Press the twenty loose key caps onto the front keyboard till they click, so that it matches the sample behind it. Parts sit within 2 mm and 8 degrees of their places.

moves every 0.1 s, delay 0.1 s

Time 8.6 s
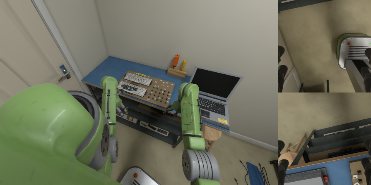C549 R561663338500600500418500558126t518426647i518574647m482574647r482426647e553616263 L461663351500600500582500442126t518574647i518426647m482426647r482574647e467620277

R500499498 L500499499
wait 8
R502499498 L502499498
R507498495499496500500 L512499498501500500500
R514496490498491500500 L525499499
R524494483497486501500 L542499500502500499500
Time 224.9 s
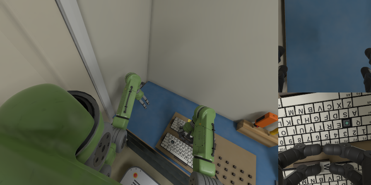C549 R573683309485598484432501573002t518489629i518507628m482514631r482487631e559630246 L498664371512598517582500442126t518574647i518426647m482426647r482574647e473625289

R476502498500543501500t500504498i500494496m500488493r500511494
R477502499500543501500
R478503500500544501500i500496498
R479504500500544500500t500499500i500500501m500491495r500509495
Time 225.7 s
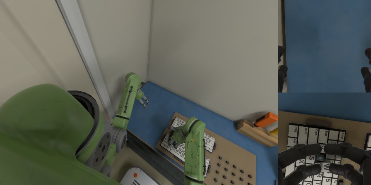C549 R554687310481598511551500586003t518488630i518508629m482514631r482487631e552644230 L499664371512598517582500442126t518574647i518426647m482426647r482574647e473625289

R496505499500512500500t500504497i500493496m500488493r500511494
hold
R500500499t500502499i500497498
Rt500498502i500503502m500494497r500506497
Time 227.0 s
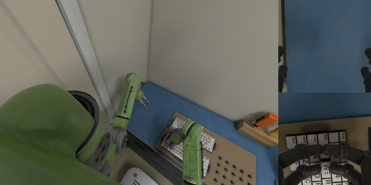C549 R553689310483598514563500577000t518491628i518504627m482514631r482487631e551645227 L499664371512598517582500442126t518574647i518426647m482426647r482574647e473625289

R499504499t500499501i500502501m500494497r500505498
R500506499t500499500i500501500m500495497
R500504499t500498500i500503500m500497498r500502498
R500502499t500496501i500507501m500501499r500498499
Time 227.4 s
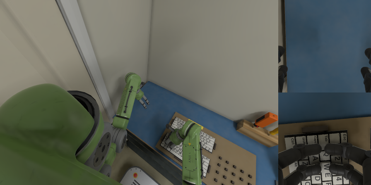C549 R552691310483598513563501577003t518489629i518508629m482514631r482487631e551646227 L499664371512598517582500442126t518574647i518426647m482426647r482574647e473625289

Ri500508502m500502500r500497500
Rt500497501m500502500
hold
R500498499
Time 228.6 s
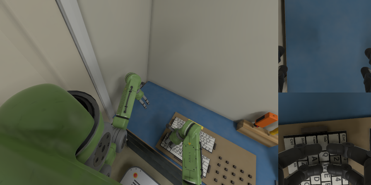C549 R552691310483598514563501577004t518489629i518510630m482510630r482490630e551646227 L499664371512598517582500442126t518574647i518426647m482426647r482574647e473625289

R500508498t500500502i500502502m500501502r500498502
R500509497t500501500i500499500m500499501r500501501
R500508497t500503499i500496498m500497500r500504500
R500508497500501501500t500500501i500502501m500503504r500497504
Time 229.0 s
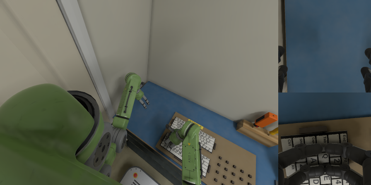C549 R553693311483598514563500577002t518490630i518508630m482508628r482493628e551646227 L499664371512598517582500442126t518574647i518426647m482426647r482574647e473625289

Rt500499501r500496504
Rm500504505r500495505
Rm500505506r500494506
hold
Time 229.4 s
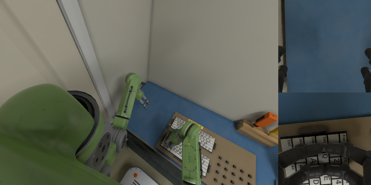C549 R553693311483598514564500577003t518490631i518510630m482507627r482493627e551646227 L499664371512598517582500442126t518574647i518426647m482426647r482574647e473625289

R499502497m500506507r500493507
R499493497m500507507r500492507
R501486495t500494500i500506500m500513506r500486506
R505481493t500489500i500511500m500518502r500483501
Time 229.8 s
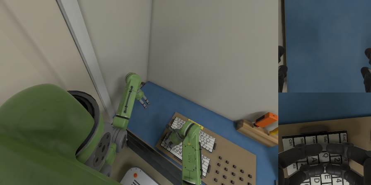C549 R552691310483598514564500577004t518490631i518510631m482510632r482489632e551646227 L499664371512598517582500442126t518574647i518426647m482426647r482574647e473625289

R509475487t500485501i500516500m500515497r500486497
R512467482t500483502i500518501m500514497r500487497
R515463479500500501500t500484506i500519508m500514505r500486506
R516461479t500484512i500519515m500516514r500484514
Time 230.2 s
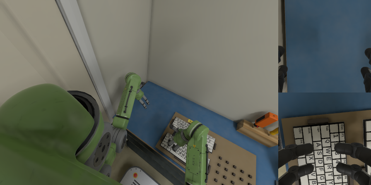C549 R555682306482597515564500577029t518477631i518522631m482526633r482474632e551645224 L499663371512598517582500442126t518574647i518426647m482426647r482574647e473625289

R514465482500499501500t500485513i500514512m500513512r500487512
R510474487t500485508i500514507m500514507r500486507
R506484492t500484504i500517503m500517503r500482503
R503493496t500480501i500520502m500520502r500480502e500489498 Le500501500
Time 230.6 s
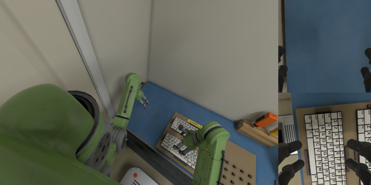C549 R562666298481597516564500577076t518454646i518546645m482546645r482454645e552640223 L499663371512598517582500442126t518574647i518426647m482426647r482574647e473625289

Rt500481500i500520500m500520500r500480500e499494499
Rt500486500i500516499m500516499r500485499
hold
Rt500495500i500504500m500504500r500496500
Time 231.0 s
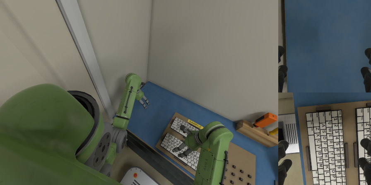C549 R562665297481597515563501577118t518433647i518567647m482568647r482432647e552638222 L499664371512598517582500442126t518574647i518426647m482426647r482574647e473626289

Rt500496499
Rt500498500
hold
hold
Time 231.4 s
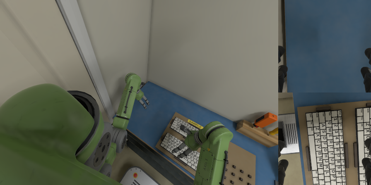C549 R562665297481597515563501577126t518425646i518574646m482574646r482426646e552638222 L499664371512598517582500442126t518574647i518426647m482426647r482574647e473626289

hold
hold
hold
hold
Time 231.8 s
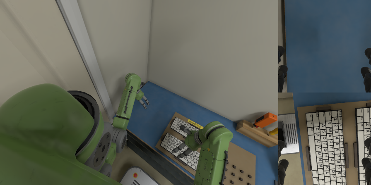C549 R562665297481597515563501577126t518426647i518574646m482574647r482426647e552638222 L499664371512598517582500442126t518574647i518426647m482426647r482574647e473626289

hold
hold
hold
hold
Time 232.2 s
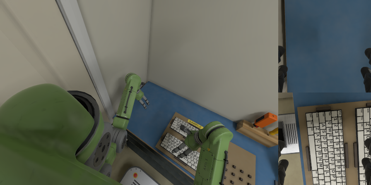C549 R562665297481597515563501577126t518426647i518574646m482574647r482426647e552638222 L499664371512598517582500442126t518574647i518426647m482426647r482574647e473626289

done
